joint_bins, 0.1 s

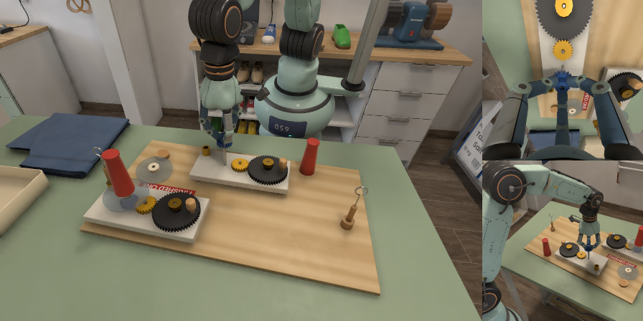R joints 14 15 101 4 55 7, 439 -108 956, -2 2 -100, 92 -40 -2, 15, tips 0 -16 146, 13 8 146, -14 7 145. Torso joints 212. Base. Camera 924 84 1318, -73 -22 -65, -30 95 1

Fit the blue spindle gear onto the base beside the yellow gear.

128 132 131 128 121 128 1 128 128 128 128 128 128 128 128 128 128 128 128 128
